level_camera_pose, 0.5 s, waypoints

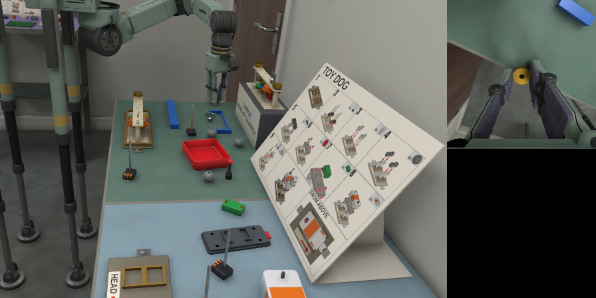R 23 473 1291, 0 100 0, -79 0 -61, 24. Base. Camera 497, 5 46 89, 100 -10 0
R506618573500600500421500439024 B500500500

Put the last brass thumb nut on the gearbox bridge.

R488595546500600500452500412000
